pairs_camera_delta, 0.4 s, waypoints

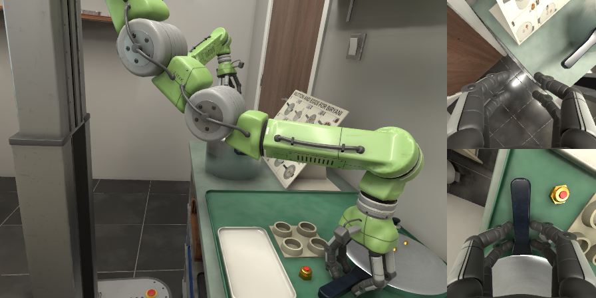R 246 246 558, -10 94 33, -55 -33 77, 26, tips 18 -21 146, 18 22 146, -18 23 146, -18 -23 146. L 35 -235 1311, 19 97 14, -56 22 -80, 40, tips 18 28 147, 18 -28 146, -18 -28 146, -18 28 146. Base. Camera 409, 10 -94 -33

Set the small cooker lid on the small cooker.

R: position x=+2 y=-27 z=-7 rotation rx=-0.2 ry=+0.3 rz=+0.0 grip=-15 thumb thumb_x=+0 thumb_y=+37 thumb_z=-22 index index_x=+0 index_y=-51 index_z=-37 middle middle_x=+0 middle_y=-52 middle_z=-36 ring ring_x=+0 ring_y=+51 ring_z=-36 | L: position x=-5 y=+7 z=-4 rotation rx=-2.1 ry=+4.4 rz=-0.7 grip=+1 thumb thumb_x=+0 thumb_y=+0 thumb_z=+0 index index_x=+0 index_y=+0 index_z=+0 middle middle_x=+0 middle_y=+0 middle_z=+0 ring ring_x=+0 ring_y=+0 ring_z=+0 | base forward=+0 left=+0 turn_left=+0.0
